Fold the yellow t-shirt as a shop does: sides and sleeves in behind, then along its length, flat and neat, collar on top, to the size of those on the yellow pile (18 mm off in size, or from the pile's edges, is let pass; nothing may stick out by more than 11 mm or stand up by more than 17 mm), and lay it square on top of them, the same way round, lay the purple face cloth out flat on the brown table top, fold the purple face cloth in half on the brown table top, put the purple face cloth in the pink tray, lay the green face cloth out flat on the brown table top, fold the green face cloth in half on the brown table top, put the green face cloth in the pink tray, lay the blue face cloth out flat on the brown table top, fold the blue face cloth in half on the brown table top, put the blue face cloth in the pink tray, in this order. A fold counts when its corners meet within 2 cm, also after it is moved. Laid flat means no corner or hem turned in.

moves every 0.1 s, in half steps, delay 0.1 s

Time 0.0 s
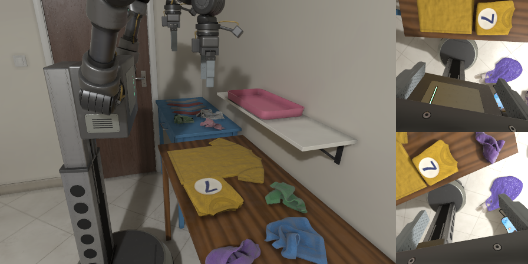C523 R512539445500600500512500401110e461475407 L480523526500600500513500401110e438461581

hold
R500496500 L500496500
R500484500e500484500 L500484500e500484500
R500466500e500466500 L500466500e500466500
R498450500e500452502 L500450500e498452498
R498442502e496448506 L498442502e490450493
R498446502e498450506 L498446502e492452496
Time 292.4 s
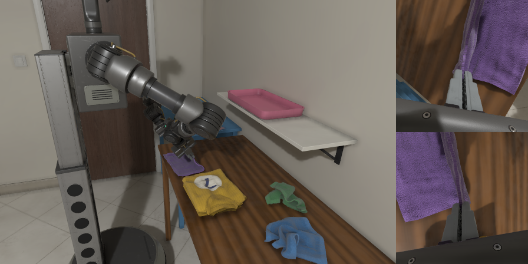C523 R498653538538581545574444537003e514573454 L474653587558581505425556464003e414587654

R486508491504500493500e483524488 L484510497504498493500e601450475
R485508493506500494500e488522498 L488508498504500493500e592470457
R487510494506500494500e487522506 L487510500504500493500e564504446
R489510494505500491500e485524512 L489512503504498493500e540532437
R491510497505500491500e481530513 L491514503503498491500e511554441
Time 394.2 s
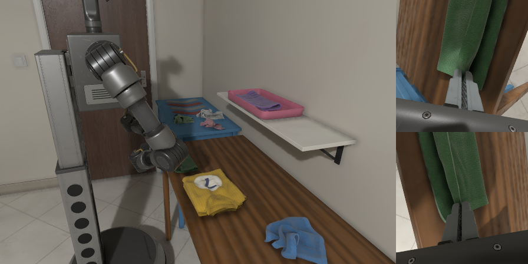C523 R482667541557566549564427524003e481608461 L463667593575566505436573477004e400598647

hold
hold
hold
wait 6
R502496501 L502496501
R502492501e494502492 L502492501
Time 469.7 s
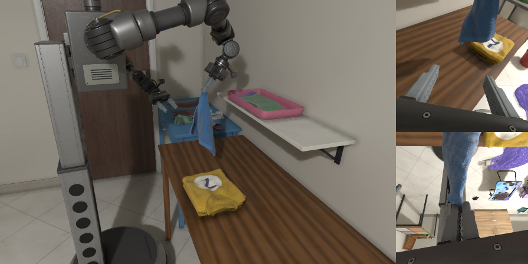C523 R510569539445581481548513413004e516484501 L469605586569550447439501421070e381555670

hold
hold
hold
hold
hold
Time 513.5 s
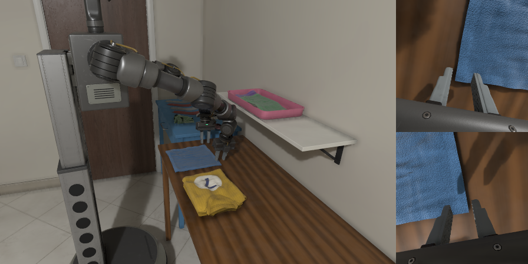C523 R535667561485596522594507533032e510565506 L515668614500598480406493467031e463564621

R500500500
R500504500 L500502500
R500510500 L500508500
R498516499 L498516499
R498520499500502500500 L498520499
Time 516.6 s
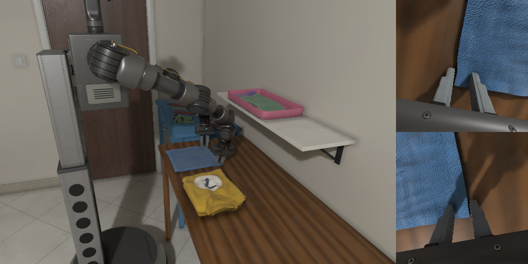C523 R533674561485596522594507532025e505570510 L514674613500598480406493467025e463570615

R494504498500500500497 L494504498500500500497
R496504499 L494504498
R496504499500500500497 L496504499500500500497
L498504499
R500506500500500500497 L500506500500500500497
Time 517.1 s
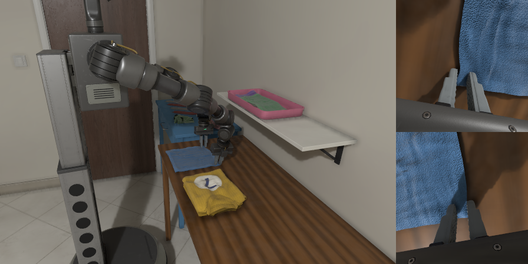C523 R532674561485596522594507532017e507570508 L513674613500598480406493467016e462569618

R500506500
R500506500500500500497 L500504500499500502497
hold
R501506498500500500497 L500506500500500500497
hold
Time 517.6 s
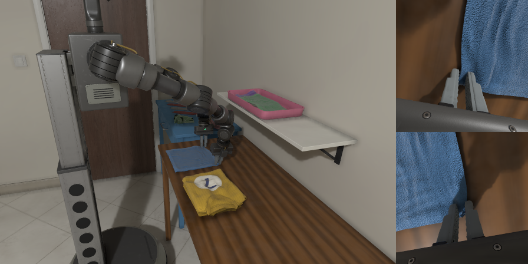C523 R532674561485596523594507532012e507570508 L513674613499598480406493467012e463570617

R501506498498500499497
hold
hold
R503506499 L497504501500500500497
R503504499500500500497
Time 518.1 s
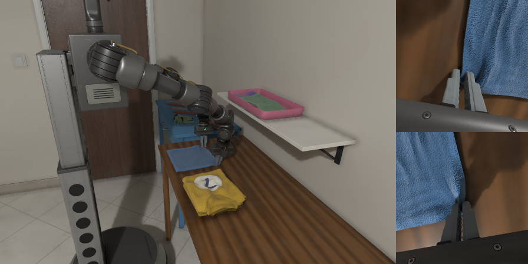C523 R532674561485596522594507533004e507570508 L513674613500598480406493467009e462569617

L499506502500500500497
hold
R503504499500500500504
R503502499 L499504502
R503500499499500497500 L499502502
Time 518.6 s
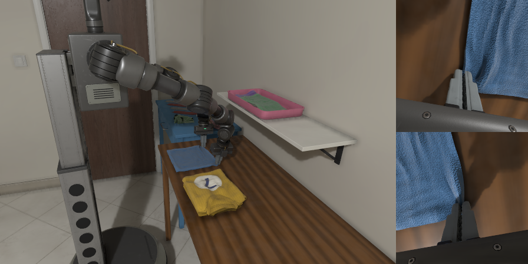C523 R532674561485596523594507533003e507570508 L513674613500598480406493467003e462569618

R501496498 L499498502501500498504
R499488497501500496500 L496490501503500497500
R496478499502500494500 L494478500504500493500
R491470497503500491500 L492468497503500491500
R487464496504500489500 L489462496502500488500
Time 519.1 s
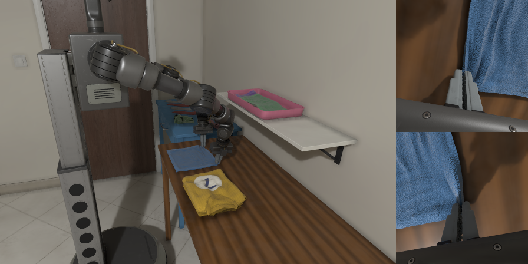C523 R532672561487597523594505533004e511567503 L512672613502598481406496467003e460566626

R482462492504500487500 L481462494502502488500
R475462492504500487500 L475462492504502487500
R472464490505500485500 L472462489505500485500
R468466489506500483500 L468466487506500483500
R464468488508500484500 L466470489506500483500
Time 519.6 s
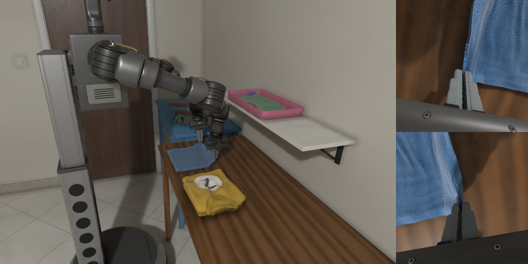C523 R527662559499596526594492532004e518561490 L508663611513598485406508467003e452560643

R462470487508500484500 L462472487506500483500
R460476487506500483500 L462474487504500482500
R460478487506500483500 L461478485504502482500
R458482486506500483500e504496482 L461482485506502483500
R459484484506500483500 L458484486506500483500
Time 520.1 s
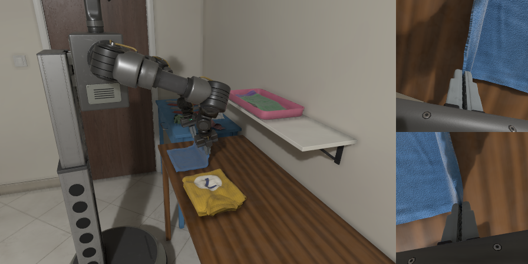C523 R517655556513594532592477531004e521560480 L499656608528595489408523468003e441558655

R456488485506500483500 L458486486506500483500
R456492485506500483500 L456490485506500483500
R456494485506498481500 L456494485506500481500e466514518
R456496485506500481500 L457496484506500481500
R454500485506500481500 L456498485506500481500
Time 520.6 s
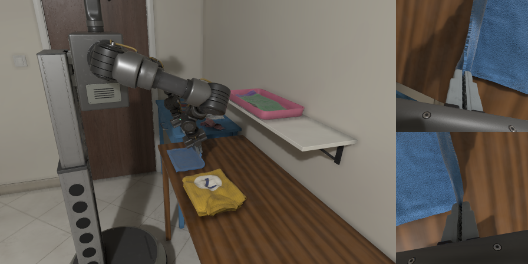C523 R507652552527589537587462530003e520562478 L488652604542591494413538470003e433560660

R456502485506500481500e487526508 L457500484504500480500
R456506485506500481500e486528510 L456506485504502480500
R456510487506500481500e485528514 L457510484504502480500
R456516487506500481500e487520527 L461514485506500481500
R460520487506500481500e489504553 L463518485506500481500e434568489
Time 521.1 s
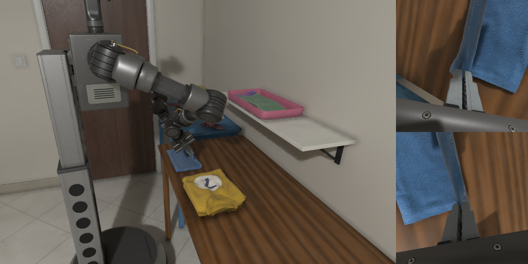C523 R496653549540582541580447527003e517569479 L477653600556583497420553473003e421568664

R465524486506500481500 L466524489506500481500e432580477
R470526488506500483500 L468528494506500481500
R475530492503500484500 L476530496506500481500
R482534492503500486500 L484532497506500483500
R488534492504500489500 L491530495504500487500
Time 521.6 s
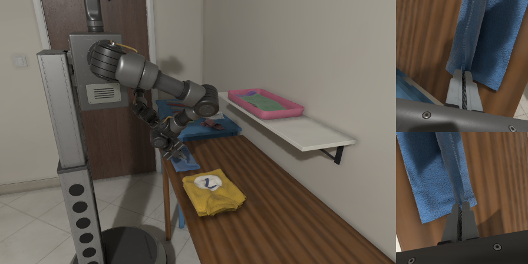C523 R487659546552572545571434524003e512568498 L469659598567574501428565476003e407585659

R493526496503500491500 L495526496504500489500
R496520499502500494500e467528529 L499520497
R499516497e474524515 L498514499502500494500
R499506502501500498500 L500506500
hold
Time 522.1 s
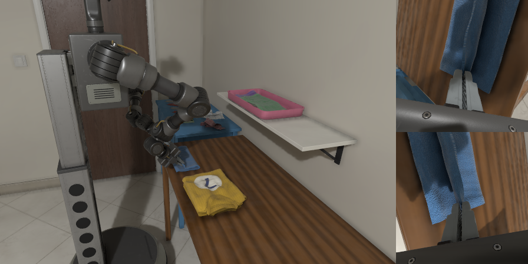C523 R485665545557567548566429523003e504573510 L467665597573569503434571478003e404592653

hold
hold
hold
R496502499 L500502500
R492504497 L498506499
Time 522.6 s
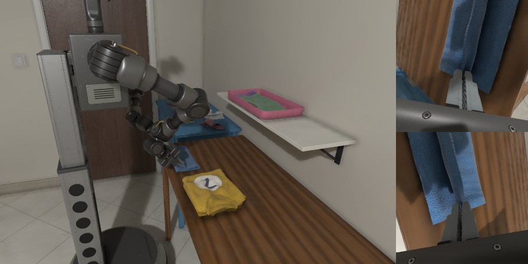C523 R485666545557567547566428523003e503574509 L467665597573568503434572478003e404593653

R489506496501500498500 L497508497498498499500
R489508496 L494508498
R487508496 L494508498
R487508496 L494508498
R488506498 L494508498
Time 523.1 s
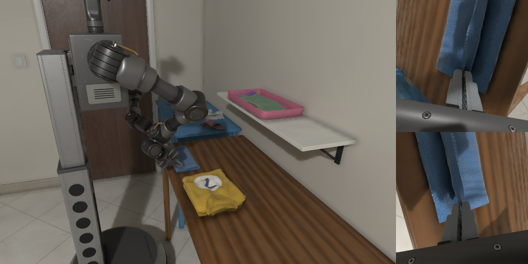C523 R483667544558567547565428523003e502577509 L466667597573568503434572477003e403594652

R491506497 L494506498
L496504499
hold
hold
hold
R500500500500500500515 L502500501500500500515
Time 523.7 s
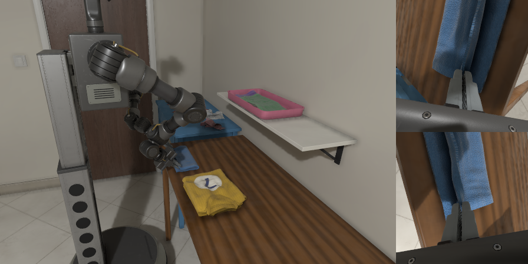C523 R481668544557567547565428523003e501579508 L465669597573568503434572477003e402595651

hold
hold
hold
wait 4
R498500499 L496500499
R494498498 L492498497
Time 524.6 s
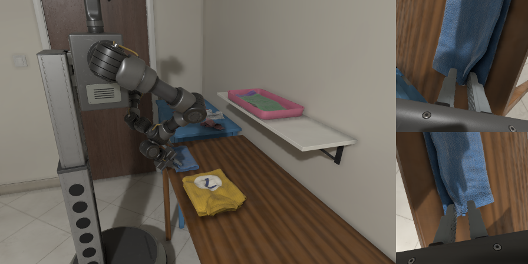C523 R481669544557567547565428523018e501579508 L465669597573568503434572477018e402595652

R491498497499500502500 L489496496
R489496496 L485496495499500502500
R487496496499498502500 L481496494
R487496496499500502500 L481496494499500502500e496502499
R487496496499500504500 L481496494499500502500
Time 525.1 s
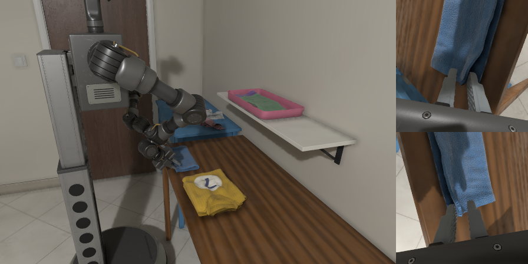C523 R479668543557568547566429523018e501580507 L462668596573569503434571476018e400595651

R487496496 L482496492499500502500
R487496496 L482496492
R489496496499500502500 L487496496499500502500
R493498496 L491498497
R496498499
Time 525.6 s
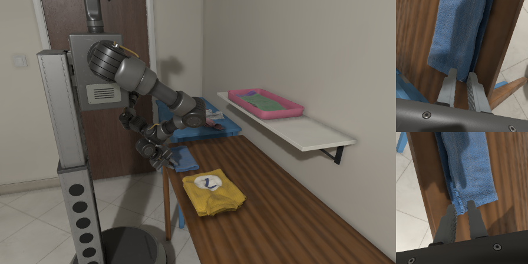C523 R475667542555569546568430524018e501582503 L458667594571570503433570476018e399596651

hold
hold
hold
R500496500 L500494500
R500482500e499484502 L500482500e504482501
R500464500e499466502 L500464500e504464501
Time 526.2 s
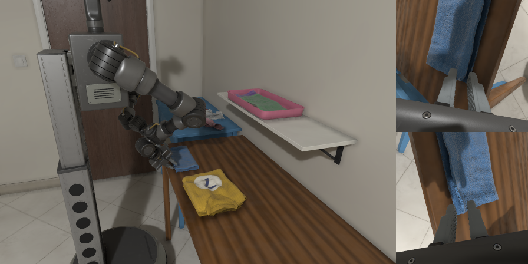C523 R475667542555570546568431524018e501582503 L457667594571570503432570476018e398596651

R501450498e501454498 L500450500e502452501
R501446498e503454492 L500446500e497452501
R500448500e503454492 L500446500e497452501
R500458500e498454506 L500458500e501456498
R500474500e493460515 L500474500e503464497
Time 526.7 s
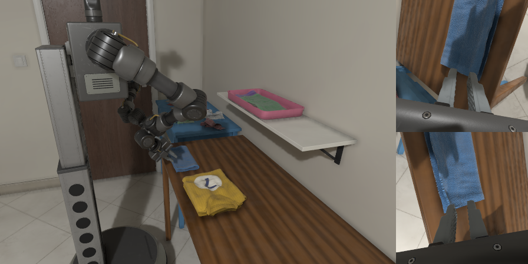C523 R475655542555570546568431524018e502572501 L457655594571570503432570476018e398586651

hold
hold
hold
hold
hold
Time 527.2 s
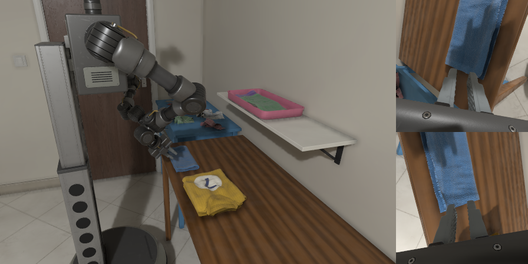C523 R475652542555570546568431524018e501567503 L457652594571570503432570476018e399581651

R500500500499500504508 L500500500499500504508
R501504503497500508500 L503504499499500508500
R503508505494500513500 L504508499497500514500
R504512506492500516500 L507510498494500519500
R505512504489502521500 L506512500492500523500
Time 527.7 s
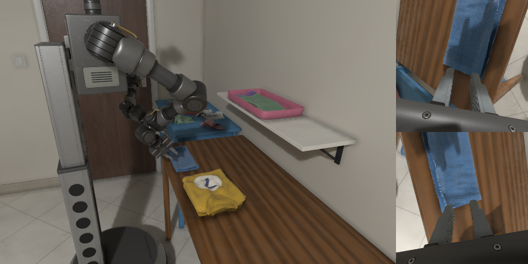C523 R475653542552573545571434525026e502565504 L458653594568574502429566475026e401579652

R507514504488502523500e521460511 L507514498492500525500
R506514506488502523500e525464500 L505516497492500525500
R504514506490500524500e525470489 L505514497493500527500
R504516506489500526500e525484468 L504514499493500527500
R504516506489500526500e524492460 L506514502493500527500
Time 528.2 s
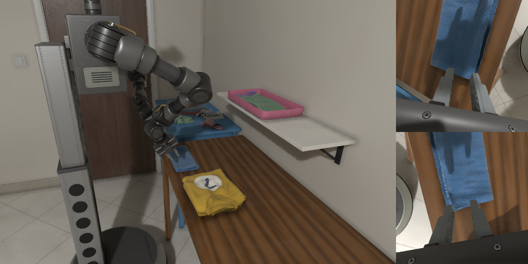C523 R476656543537585537582451530026e507557506 L460656593552585497418549471026e409570658

R506514506487502525500e518500458 L504516499490500528500
R504514506488502523500e513506460 L506516500490500528500
R504514506490502524500e510512459 L504516499493500527500
R504516506490500524500e506514462 L504516499493500527500
R506516506489500526500e502514469 L505516497493500527500
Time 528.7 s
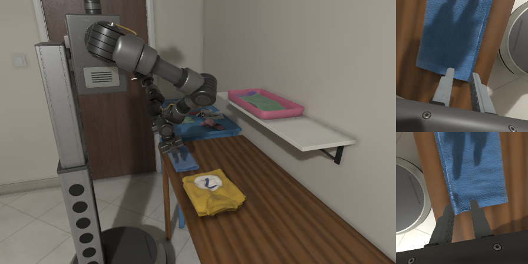C523 R478660545518594528591473532026e511557496 L461660594532594491409528469026e418566657

R507514504488500523500e501508484 L507516498493500527500
R504512506490502522500e501502498 L504514499494500525500
R503512505491502520500 L506512502495500521500
R503510505492500516500 L503508499494500517500
R503506503494500511500 L503506499496500511500
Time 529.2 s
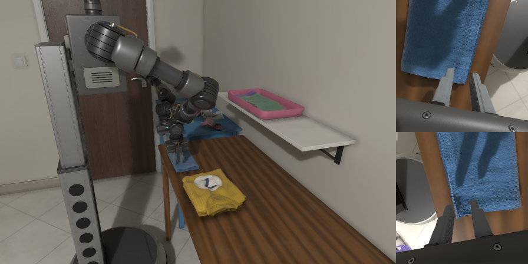C523 R479664546499598519594495533026e511559492 L463664593511598486406506467026e428565652

L503502499498500506500
hold
hold
hold
R501502496498500499500 L497502503502500501500
R501504492496500499500 L496506507504500501500
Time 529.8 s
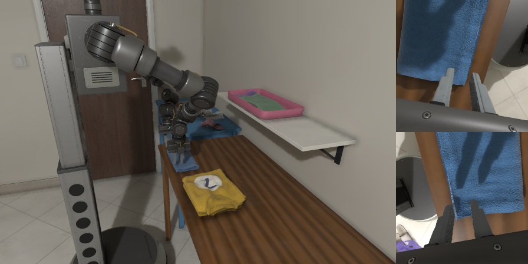C523 R479665547494598516594500533026e511559493 L463665593506599484405500467026e430565650

R500506487492500497500 L492510510508500503500
R499508485491500497500 L492512512509500503500
R499510485491500497500 L491512509509500503500
R497512484491500497500 L489514507509500503500
R492516487492500497500 L488516504508500503500
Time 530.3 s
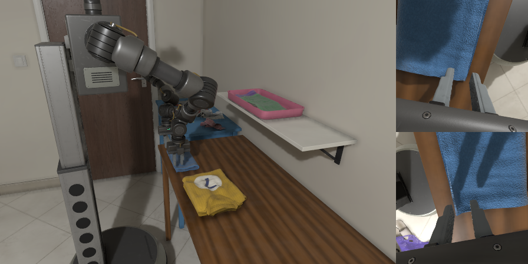C523 R480666544496599511594500533026e510560495 L461667596504599490406500467026e431566649

R487518489494500498500 L487518502506500502500
R486520491 L485518501
R485518493 L485518499
R485518493 L488516498
R487512496 L492510497
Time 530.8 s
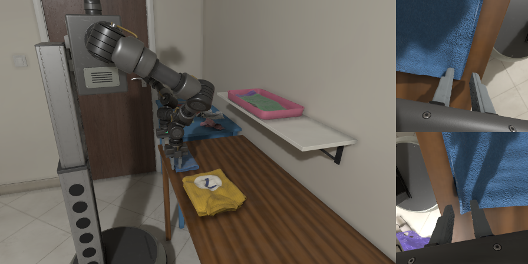C523 R477671541497600506594500533026e507563497 L458671596502600493406500467026e431569647

R494506498 L494506498
R498502499 L498502499
hold
hold
R500502500 L500502500
R500508500 L500506500
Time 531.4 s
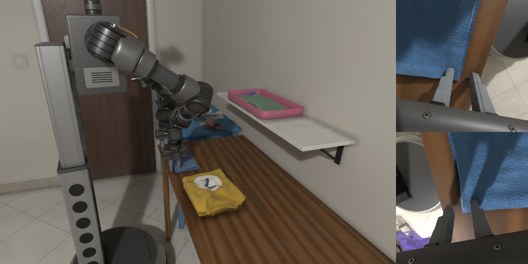C523 R475673541498600507594500533026e506565496 L457673596502600494405500467026e430570647

R498510499 L498508499
R498508499 L498506499
hold
R500504500
hold
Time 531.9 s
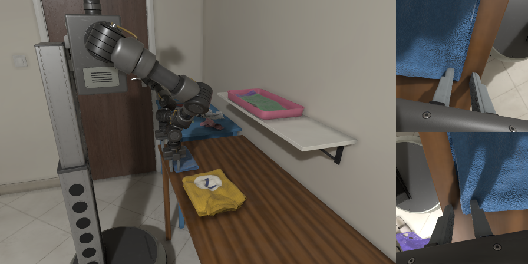C523 R475674541498600507594500533026e506565496 L457674596503600494406500467026e430570646

R498502499
L500504500
R500504500
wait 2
R500494500 L500494500
R500484500500500500500 L500484500
R502474501503500499500 L502474501499500497500
R502470501505500497500 L503470499497500495500
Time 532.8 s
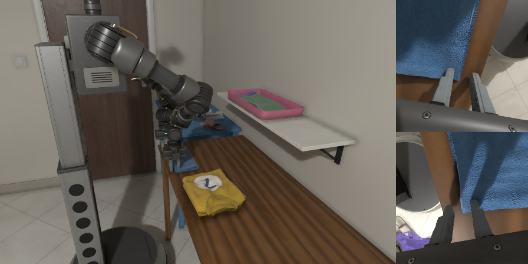C523 R475672541498600507594500533026e506565496 L457672596502600494406500467026e430569647

R505476504508500496500 L504474499497500491500
R508482507511500493500 L509482499496500488500
R513488511513500492500 L513490498494500487500
R515492513513500494500 L516492497494502487500
R515496513510500495500 L515494499496502488500
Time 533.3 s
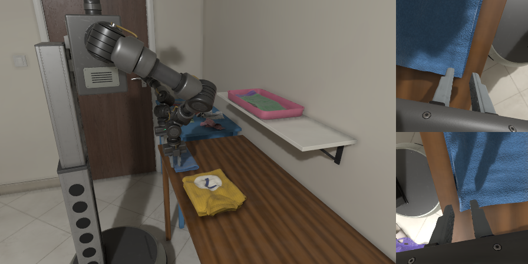C523 R477667542502599514594493533026e509562493 L459667596510599490406506467026e426567651

R511498510508500494500 L513496500497500491500
R506498506
R501500503503500499500 L503500499499500497500
hold
hold
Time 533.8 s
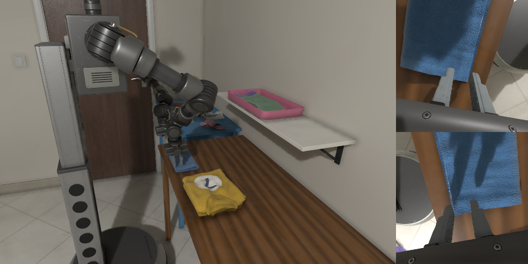C523 R479666544506598520594488532026e510562491 L461666595517598488406512467026e424567653

hold
R500502500500500500508 L498502499500500500508
R500504500 L498504499
R498508499 L498508499
R498512499 L501512498
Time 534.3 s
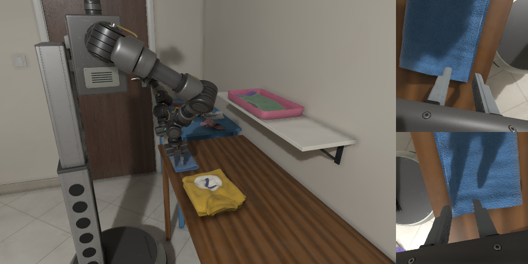C523 R479667544506598520594488532034e510562491 L461667595517598488406512467034e423567653

R496518499e495506503 L501518498
R496520499502498501500 L501522498
R496520499 L499522497
R498518499e491518491 L499518497
R498512499e492516491 L499510497
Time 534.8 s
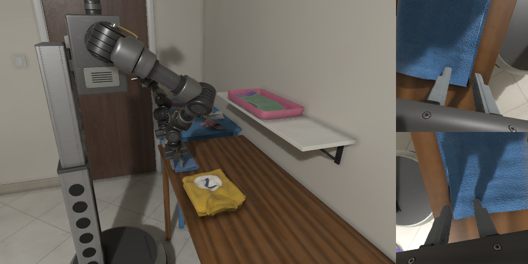C523 R478671544505598521594488533034e508564491 L461671595517598488406512467034e423570651

hold
hold
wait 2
R500504500 L502504501
R501508503 L503508499
R499508502 L501510498
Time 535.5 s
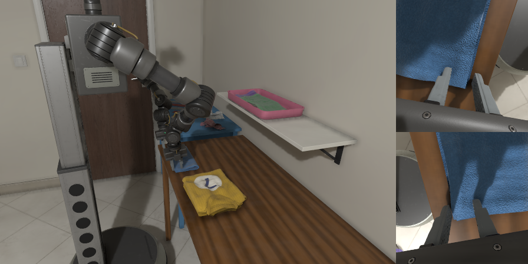C523 R478672544505598521594488533034e507566490 L461672595517598488406512467034e423570651

R499506502 L501506498
L500504500
L500504500
hold
hold
L500504500
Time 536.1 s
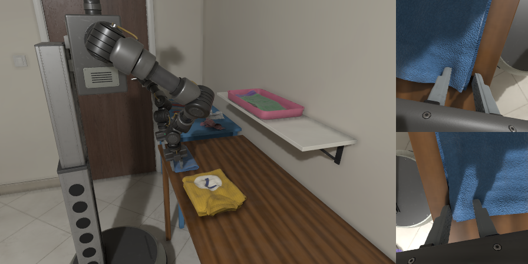C523 R478673544505598521594488533034e507567490 L461674595517598488406512467034e423571650

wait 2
R502502501500500500497 L502504501498500499497
R504504501 L504502501
R506504502500500500497 L506502502
R506502502 L506502502500500500497
R506502502500500500497 L508504503
R506502502 L506502502499500502497
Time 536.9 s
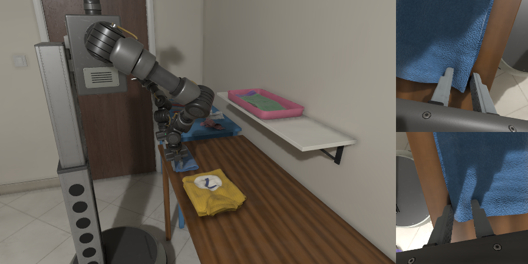C523 R479673545505598521594488533028e507567490 L462674595518598487406513467028e423571650

R506502502500500500497 L508502503
R508504503 L506502502500500500497
R506504502500500500497 L506504502
L502504501500500500497
R503504499500500500497
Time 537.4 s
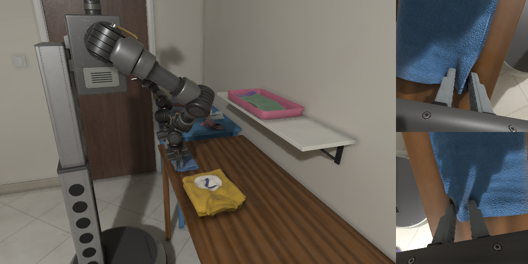C523 R480673545505598521594488533020e507567490 L463674595518598487406513467022e423571650

L500504500499500502497
R501504498500500500497
L498504499499500502497
R501504498499500502497
L497504501499500502497
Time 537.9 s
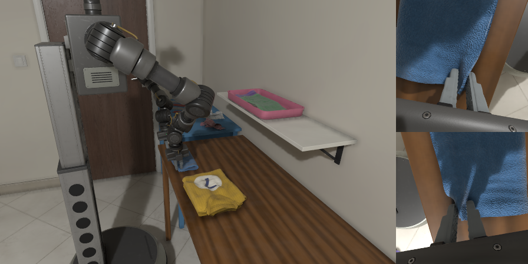C523 R480673545506598521594487533016e507567490 L464674595518598487406513467014e424571650

hold
L497504501500502500497
hold
hold
R501504498498500499496 L498504499501500503497
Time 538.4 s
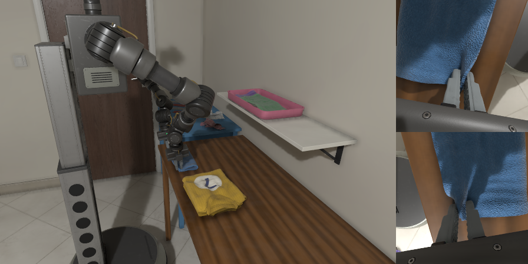C523 R480673545505598521594488533014e507567490 L464673595518598487406513468008e423571650

R501504498498500499504
R499502497500500500504
hold
R501502498500500500504 L498502499
R500500500 L498500499500500500504
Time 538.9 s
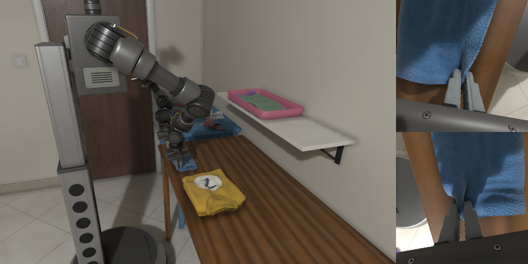C523 R480673545506598521594488533009e507567490 L464674595517598488406512468006e424571650

R502496501 L499496502
R504492499 L500492500
R506482500501500498500 L504482501
R508472501 L506470500499500497500
R512460502501500496500 L510458501
